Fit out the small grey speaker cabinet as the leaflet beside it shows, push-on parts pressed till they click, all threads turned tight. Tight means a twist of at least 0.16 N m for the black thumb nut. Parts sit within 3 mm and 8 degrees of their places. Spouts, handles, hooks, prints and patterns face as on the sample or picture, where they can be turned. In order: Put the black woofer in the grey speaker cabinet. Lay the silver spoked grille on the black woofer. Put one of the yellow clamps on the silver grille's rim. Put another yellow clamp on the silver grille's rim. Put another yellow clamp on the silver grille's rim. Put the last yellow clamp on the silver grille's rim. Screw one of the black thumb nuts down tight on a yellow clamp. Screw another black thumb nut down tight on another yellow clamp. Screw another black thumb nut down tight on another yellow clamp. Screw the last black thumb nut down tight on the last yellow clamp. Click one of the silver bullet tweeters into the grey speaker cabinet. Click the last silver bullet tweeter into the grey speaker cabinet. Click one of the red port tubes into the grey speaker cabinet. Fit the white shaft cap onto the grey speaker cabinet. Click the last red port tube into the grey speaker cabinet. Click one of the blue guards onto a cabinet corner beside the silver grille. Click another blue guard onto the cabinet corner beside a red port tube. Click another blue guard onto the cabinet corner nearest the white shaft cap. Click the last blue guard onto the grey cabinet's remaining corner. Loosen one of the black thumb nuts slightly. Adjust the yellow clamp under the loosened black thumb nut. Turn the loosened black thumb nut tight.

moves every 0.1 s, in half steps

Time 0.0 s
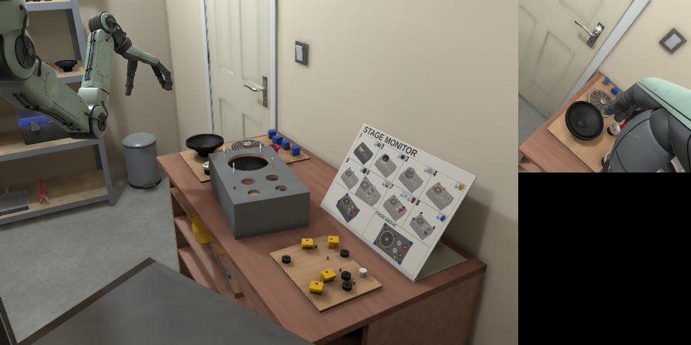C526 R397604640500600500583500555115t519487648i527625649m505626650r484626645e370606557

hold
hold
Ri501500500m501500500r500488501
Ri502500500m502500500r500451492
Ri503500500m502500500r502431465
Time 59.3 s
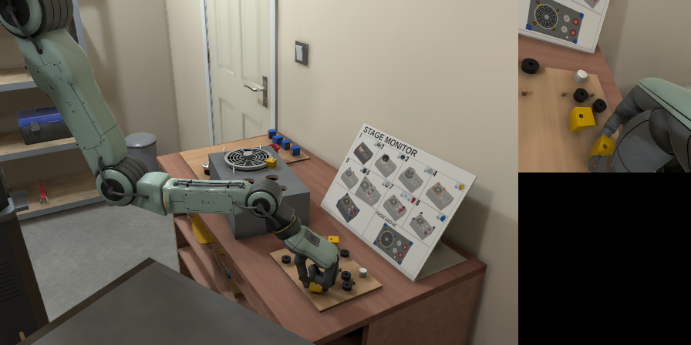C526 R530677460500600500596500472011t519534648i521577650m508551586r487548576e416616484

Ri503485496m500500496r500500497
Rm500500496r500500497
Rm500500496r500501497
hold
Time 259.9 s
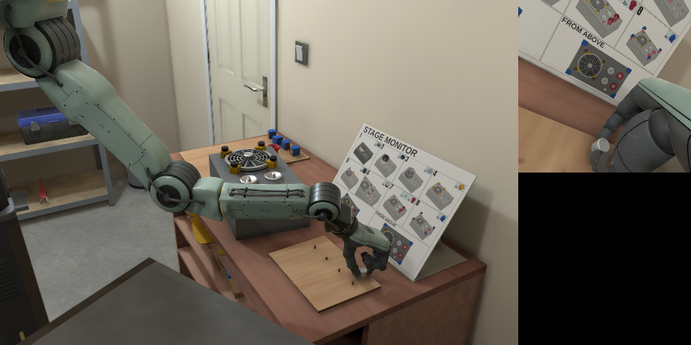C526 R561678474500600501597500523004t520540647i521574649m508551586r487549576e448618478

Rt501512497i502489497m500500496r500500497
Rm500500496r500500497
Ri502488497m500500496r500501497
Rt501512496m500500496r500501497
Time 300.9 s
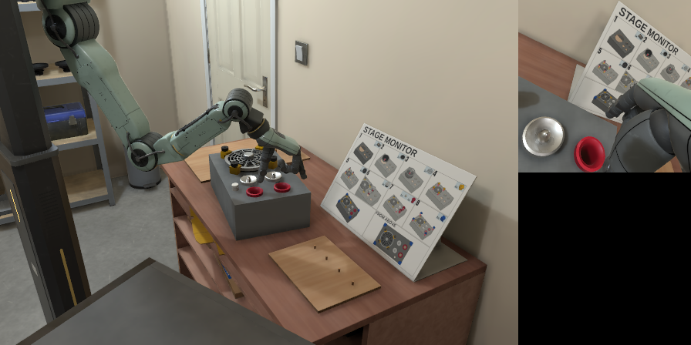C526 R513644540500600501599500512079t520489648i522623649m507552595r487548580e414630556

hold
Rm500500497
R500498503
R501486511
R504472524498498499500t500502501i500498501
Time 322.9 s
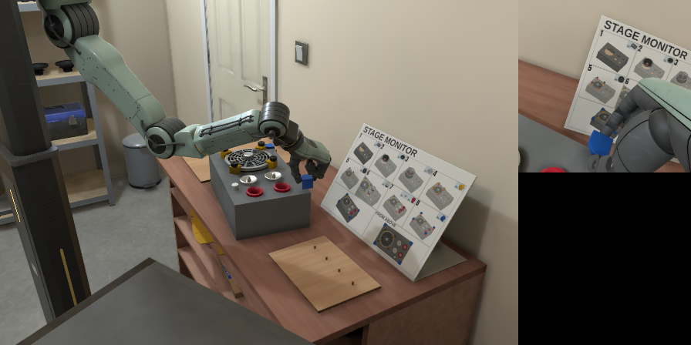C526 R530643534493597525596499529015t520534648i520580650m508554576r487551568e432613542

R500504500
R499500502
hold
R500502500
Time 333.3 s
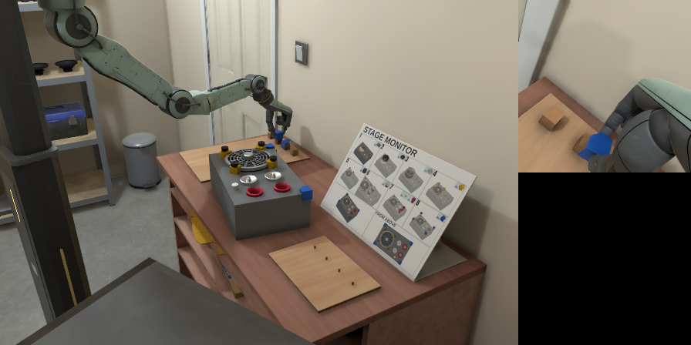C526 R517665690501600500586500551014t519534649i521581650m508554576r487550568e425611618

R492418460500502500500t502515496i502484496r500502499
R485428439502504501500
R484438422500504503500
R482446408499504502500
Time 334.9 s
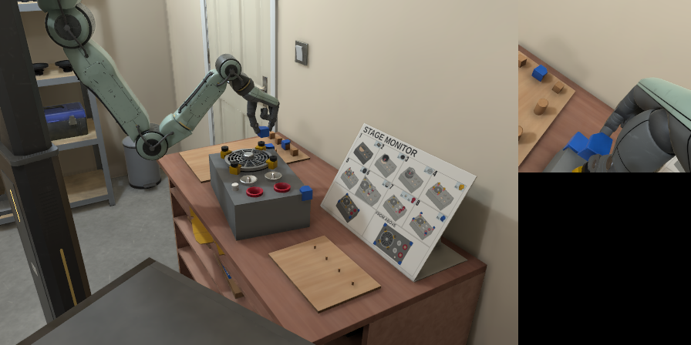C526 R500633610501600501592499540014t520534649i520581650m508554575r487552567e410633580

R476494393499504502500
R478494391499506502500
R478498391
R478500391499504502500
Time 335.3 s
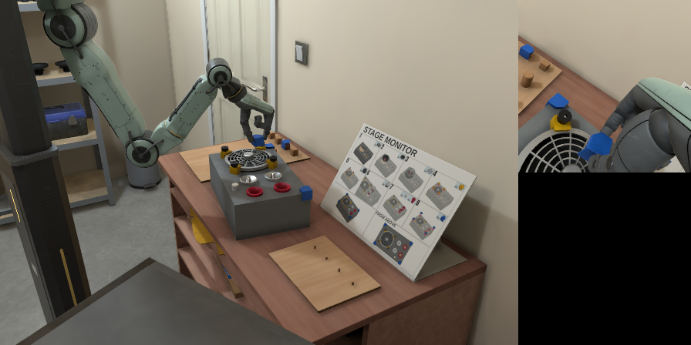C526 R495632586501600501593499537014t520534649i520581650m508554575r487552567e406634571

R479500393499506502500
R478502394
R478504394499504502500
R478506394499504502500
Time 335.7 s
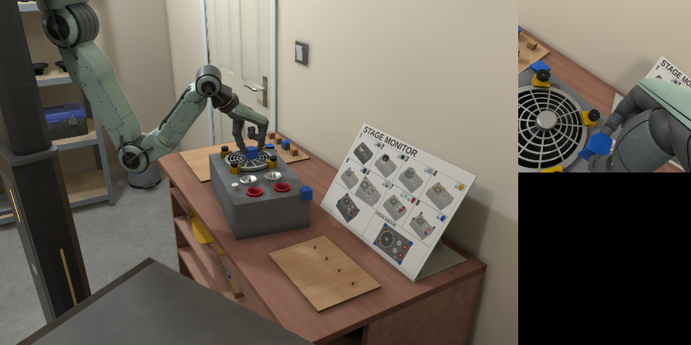C526 R490632563501600501594499534014t520534649i520581650m508554575r487552567e403635563

R478508394499504502500
R478510394497504500500
R478514394497504500500
R478518397499504502500
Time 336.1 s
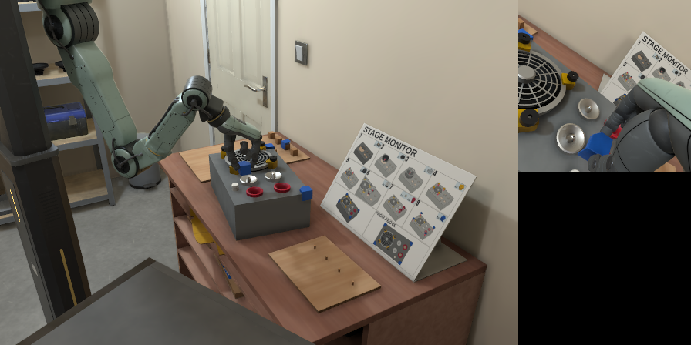C526 R485635539501600500595499532014t520534649i520581650m508554575r487552567e401635555

R479526403500504500500
R481534410500504500500
R487538437
R493536471497502500500
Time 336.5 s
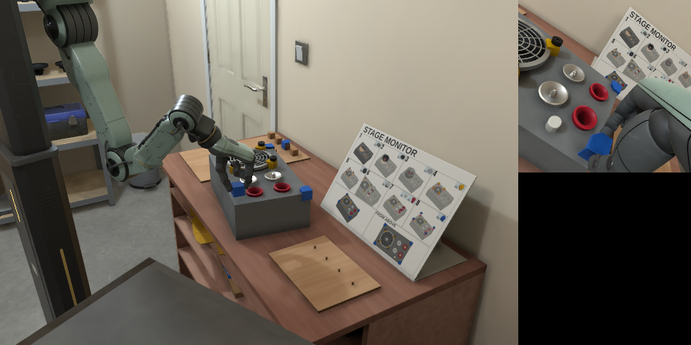C526 R481642520501600501596499530014t520534649i520581650m508554575r487552567e398635549

R498524493
hold
hold
hold
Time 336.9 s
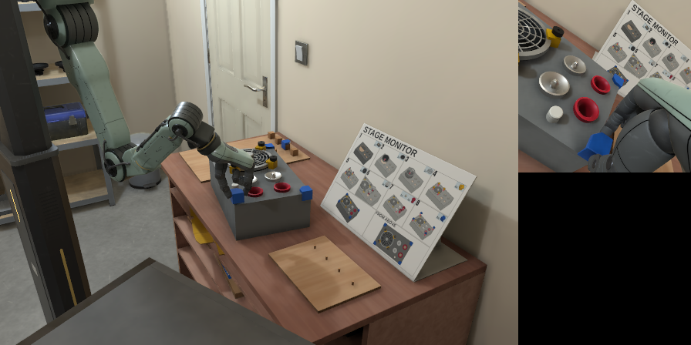C526 R481645520500600500596500529014t520534649i520581650m508554575r487552567e396635550

R501510498
R501518498
R502518501502502501500
R500514503
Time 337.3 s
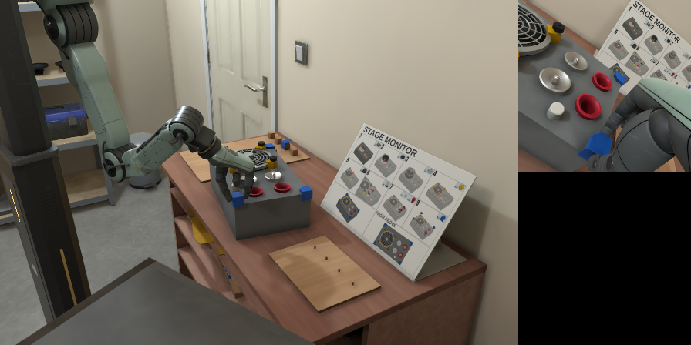C526 R481648519500600500596500528014t520534649i520581650m508554575r487552567e395636550

R502510504
R502510504501500498500
R502506504
hold
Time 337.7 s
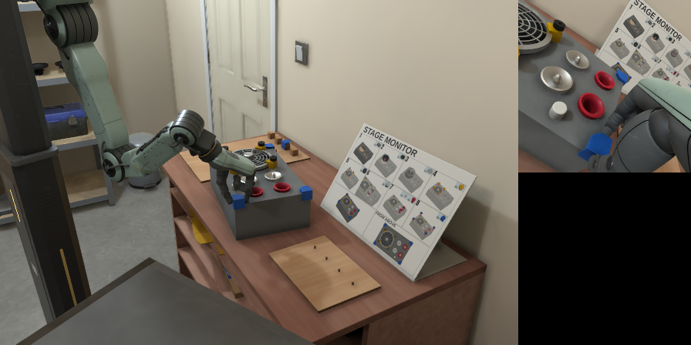C526 R481650520500600501596499528015t519534649i520580650m508554575r487552567e395636551

hold
Rt502511497i502489497
R500498500t500504499i500496499
Rt499500500i500501500
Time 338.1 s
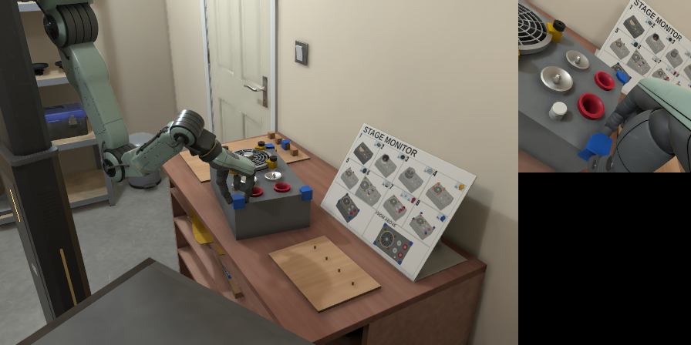C526 R481650520500600501596499528016t520533649i520580650m508554575r487552567e395636551

Rt500499500
Ri500501500
Ri500501500
Rt500498500i499503500
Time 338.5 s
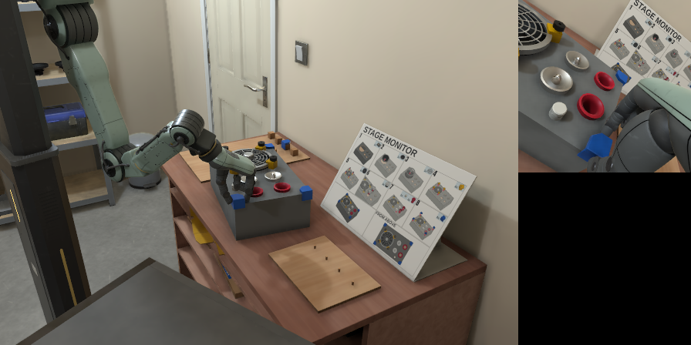C526 R481650520501600501596499528018t519531649i520582650m508554575r487552567e395636551

R500498500t500493500i499505500m500499504r500498504
R500492500m500498508r500497507
R497486500m500498509r500497508
R490484497t500499500m500500507r500499507
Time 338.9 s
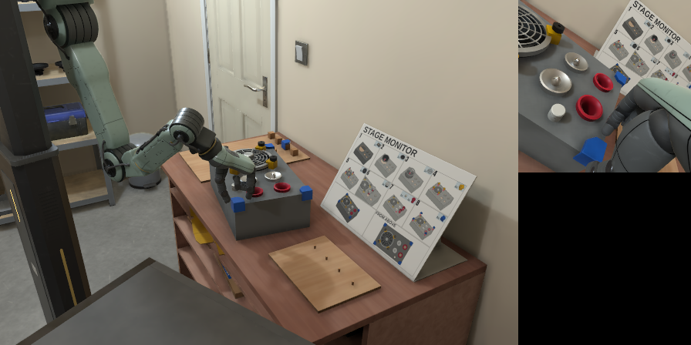C526 R481648520501600501596499528026t519525649i519587650m508552583r487549574e395636551

R482484493m500500503r500500505
R470490489m500500503r500500503
R461498484500500503500m500500503r500500502
R470508489
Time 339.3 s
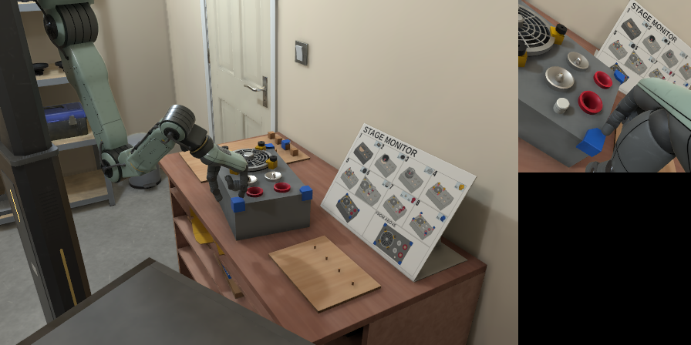C526 R475646518500600501596499528026t519525649i519588650m508552588r487549579e393636550

R486514499m500501502
R498518506
R504518508
R501526508i500501500
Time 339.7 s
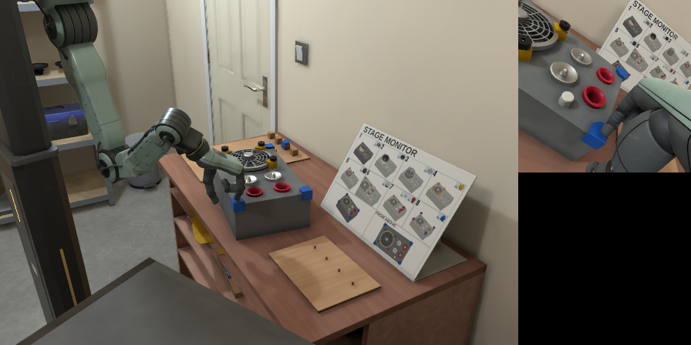C526 R474648517501600501596499528026t519525649i519586650m508552589r487549580e391637552

R499532507i500502500
Ri500503500
R499532507i500503501
R499530507i500504501
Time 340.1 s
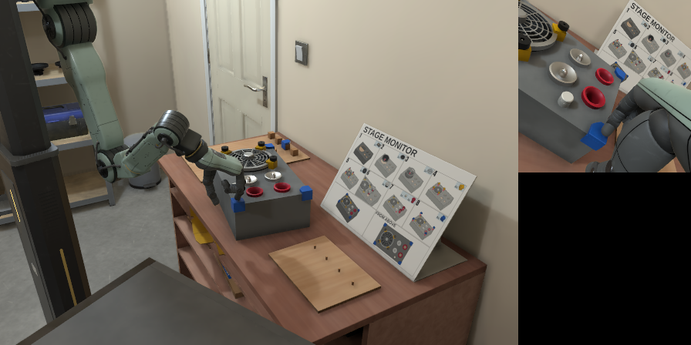C526 R474648518504600501596496527025t519525649i520585649m508553590r487549580e390637552

hold
R498528506t500498500i499508502
R499516507t500497500i499510502
R499504507i500511502
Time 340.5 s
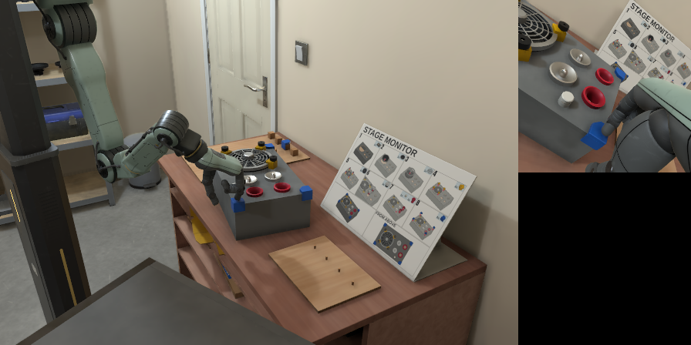C526 R473648518503600501596497527028t519523649i519587649m508553590r487549580e390637552

R502486510i500510502
R505468512i500509501
R513448534i500499500
R519442562499498502500t500501500i500497499
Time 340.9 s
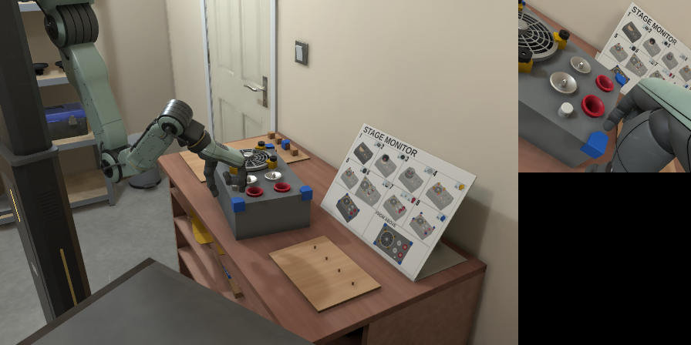C526 R475642522500600501596500528034t519522649i519596651m508553590r487549580e394636551

R525452583i500495499
R531468595500498500500i500498500
R533480602500496500500t501505499i501495499m500500499r500500499
R533486602t500501500i500499500m499500500r500499500
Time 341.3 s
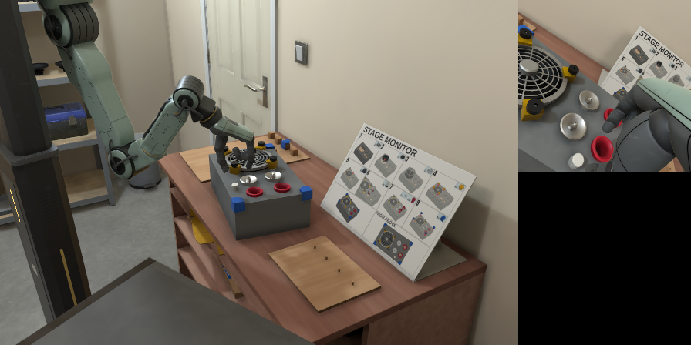C526 R481634542499600500595501530029t519524649i520591650m508553589r487549579e399636556

R533490602503498500500t500501500i500498500
R533494602503496500500t500506499i500493499m500500498r500500499
R533498602501496498500t501500500i500499500m500500501r500501500
R533500602t500497500m500500501
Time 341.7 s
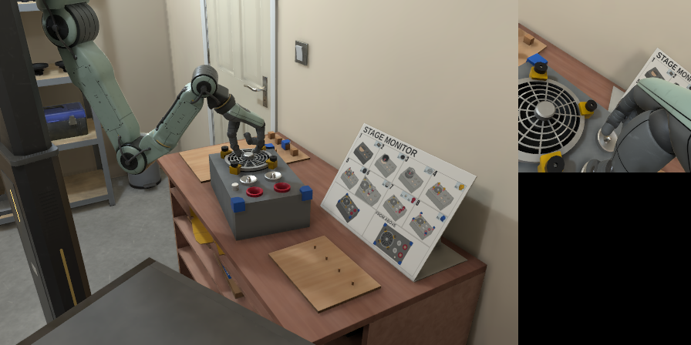C526 R488632564499600500595501532023t520528648i520586649m508552588r487548579e403635564

R533502605501498498500r500500501
R533504602
R533506602501496498500
R533508602
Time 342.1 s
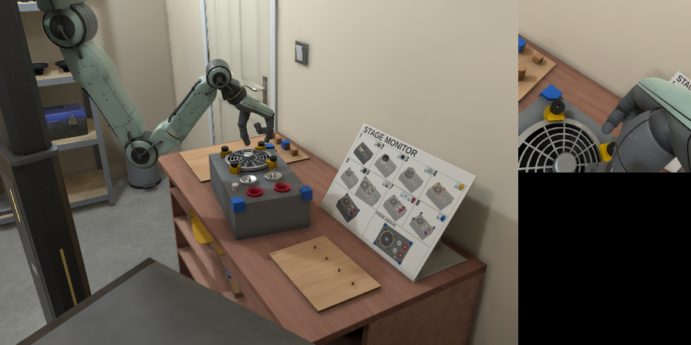C526 R496633587499600500594501534029t519523648i520589650m508552590r487548580e407634572

R533510602501498498500
R533512602501498498500
R533512602501496498500
R533514602
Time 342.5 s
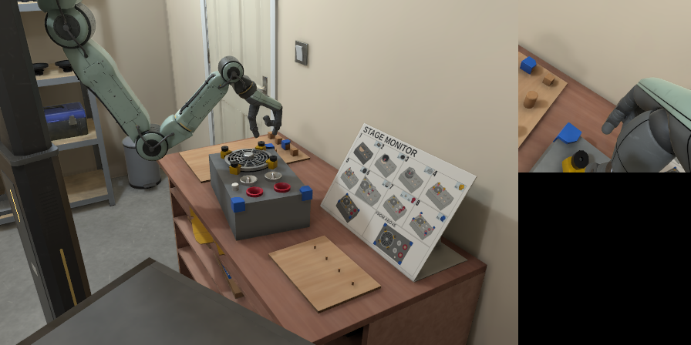C526 R503635610499600500593501536029t519523648i520589650m508552590r487548580e412632581

R533516599501498498500
R533518599501496498500
R533520599
R533522599501498498500
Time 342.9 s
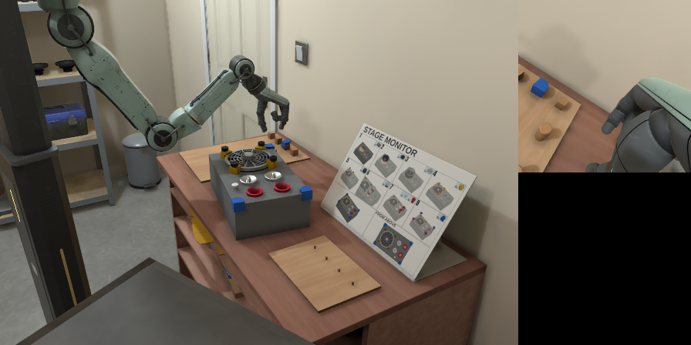C526 R510639632499600500593501538029t519523648i520589650m508552590r487548580e417628591

R533524599501498498500
R534528597501498498500
R535532596501498498500
R534534595501498498500
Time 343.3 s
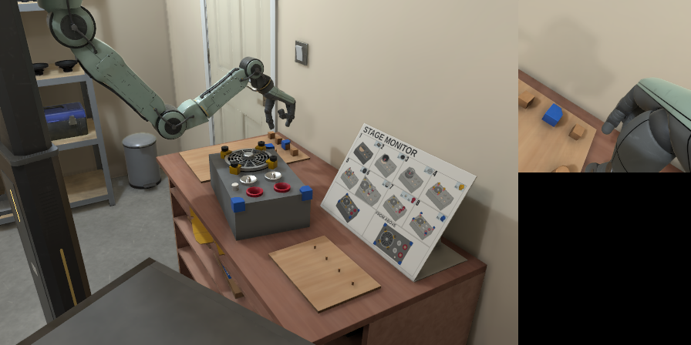C526 R518645654499600500592501539029t519523648i520589650m508552590r487548580e422621601

R532540593500498497500
R530548589
R526560576503498497500
R522566559
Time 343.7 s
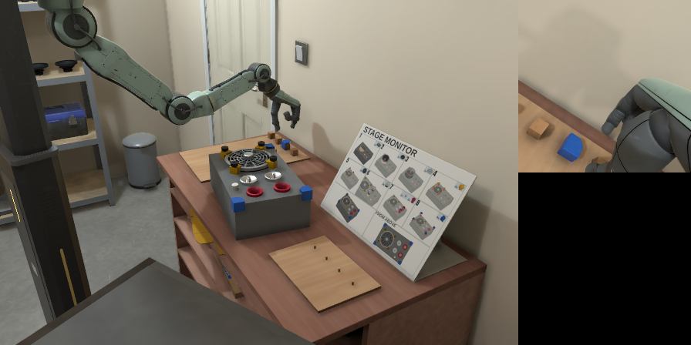C526 R524656674499600499591501541029t519523648i520589650m508552590r487548580e428613611

R513558531501498498500
R505544509
R504524498
R501508496
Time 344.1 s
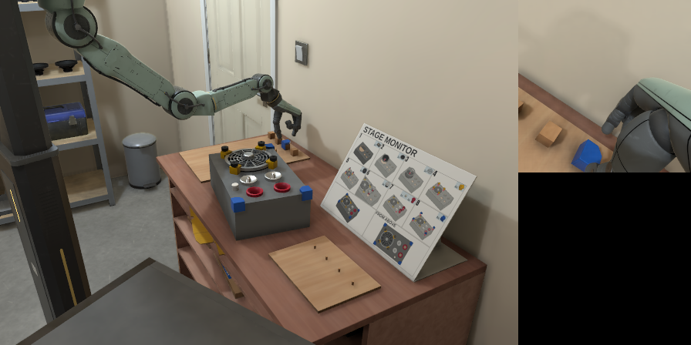C526 R525665679500600499591501542029t519523648i520589650m508552590r487548580e429610614

hold
hold
hold
hold
R500510500
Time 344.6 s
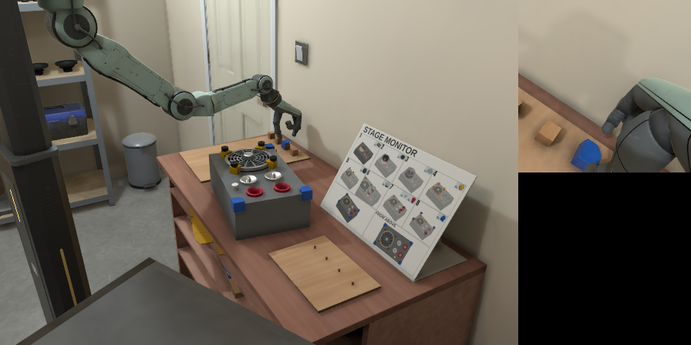C526 R525665678500600500591500541029t519523648i520589650m508552590r487548580e429611613

R499520502
R497526503
R499526502t500502500i499499500
R500522500t500501500
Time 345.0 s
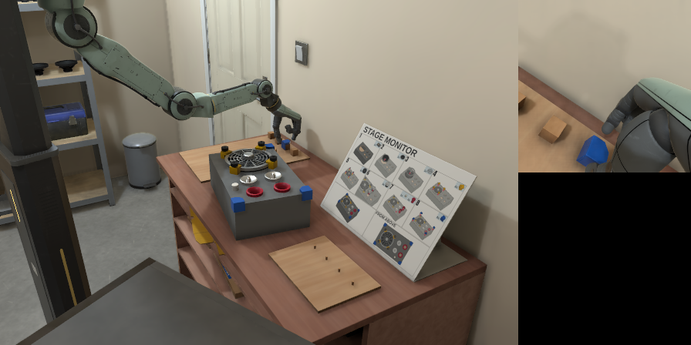C526 R525671679500600500591500542029t519523648i520589650m508552590r487548580e429611614

R498516499t500505500i500495500m500500499r500500499
R498508499t500501500i500498500m500500501r499500500
R500504500t500501500i500498500m500500501r499500500
Rt500506499i501493499m500500499r500500499
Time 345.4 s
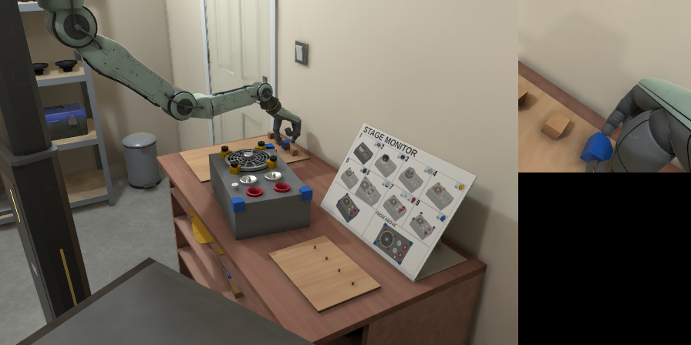C526 R525673679500600500591500541025t520526648i520587650m508552590r486548579e429611614

Rt500500501i500498500m500501500r501500500
Rt500502500i500497500
Rt500503500i500497500m500500501r500500501
Rt500505500i500495500
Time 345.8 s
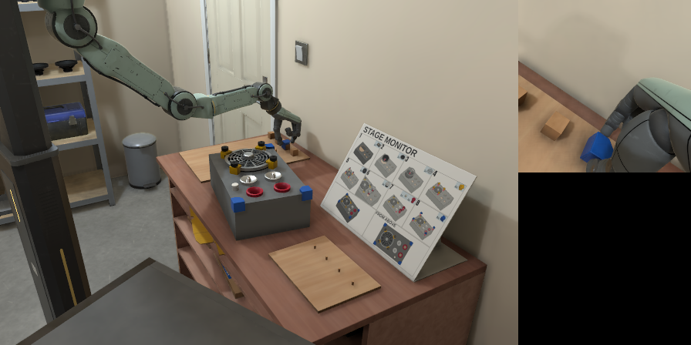C526 R525673679500600500591500541019t520529648i520583650m508553589r487548579e429610614

Ri500496500
Rt500498500i500499500
Rt500505499i500495499m500500499r500500499
Rt501511497i502490497m500500496r500500496
Rt501516496i502486496
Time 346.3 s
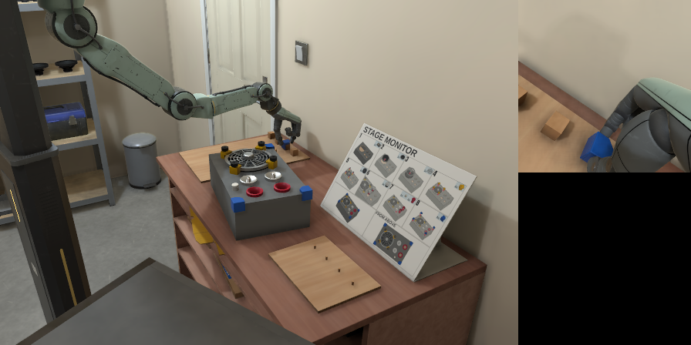C526 R525673679500600500591500541015t520532648i521579650m508552587r486549577e429611614

Rm500500496r500500496
Ri502487497m500500496r500500497
Rm500500496r500500497
Rm500500496r500501497
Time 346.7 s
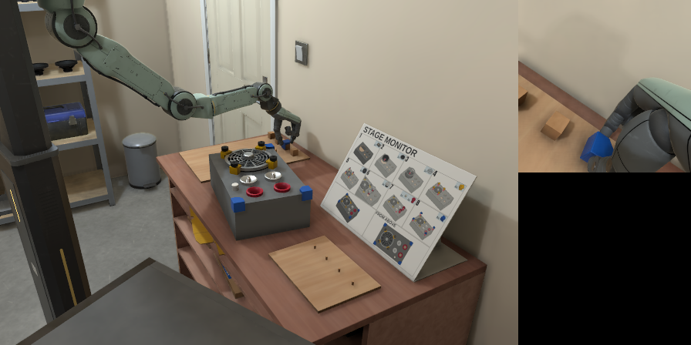C526 R525673679500600500591500541015t520532648i521579650m508552582r487549573e429611614

hold
Rm500500496r500501497
R500490500
R500476500m500501497r500501497
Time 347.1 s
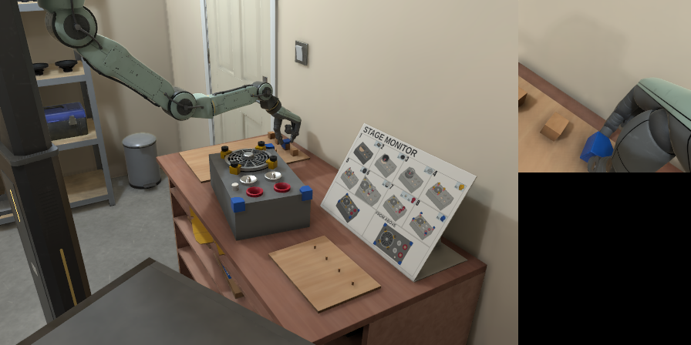C526 R525671679500600500591500541015t520532648i521579650m508553578r486550570e428611614

R494460495
R484444485
R471442469500502500500t502514497m500501499r500501499
R458454453
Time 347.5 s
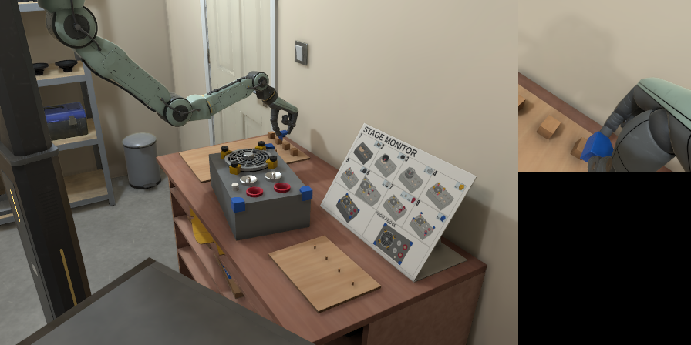C526 R521660674501600500591499541015t520532648i521579650m508554576r486551568e425615611

R449466445500502500500
R443470438499504502500
R438472431
R433474427499504502500
